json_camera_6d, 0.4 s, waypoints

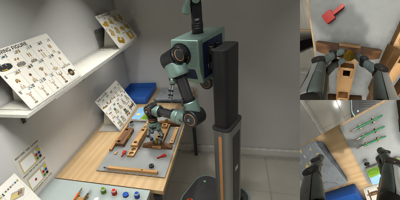R 208 -57 2006, 15 89 42, -63 42 -65, 126, tips 0 -75 146, 12 74 147, -12 74 147. L 41 267 1615, 15 90 42, -97 4 26, 22, tips 0 20 146, 12 -21 147, -12 -17 146. Base. Camera 992, -15 -89 -42
{"right": {"position": [0.208, -0.057, 2.006], "rotation": [0.761, 0.169, -0.626, -0.631, 0.416, -0.655], "gripper": 0.126, "thumb": [0.000, -0.075, 0.146], "index": [0.012, 0.074, 0.147], "middle": [-0.012, 0.074, 0.147]}, "left": {"position": [0.041, 0.267, 1.615], "rotation": [-0.214, 0.443, -0.871, -0.966, 0.039, 0.257], "gripper": 0.022, "thumb": [0.000, 0.020, 0.146], "index": [0.012, -0.021, 0.147], "middle": [-0.012, -0.017, 0.146]}, "base": [0.000, 0.000, 0.000]}

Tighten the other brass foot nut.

{"right": {"position": [0.208, -0.057, 2.006], "rotation": [0.761, 0.169, -0.626, -0.631, 0.417, -0.655], "gripper": 0.126, "thumb": [0.000, -0.075, 0.146], "index": [0.012, 0.074, 0.147], "middle": [-0.012, 0.074, 0.147]}, "left": {"position": [0.041, 0.267, 1.615], "rotation": [-0.216, 0.443, -0.870, -0.965, 0.039, 0.259], "gripper": 0.040, "thumb": [0.000, 0.028, 0.146], "index": [0.012, -0.027, 0.146], "middle": [-0.012, -0.028, 0.147]}, "base": [0.000, 0.000, 0.000]}
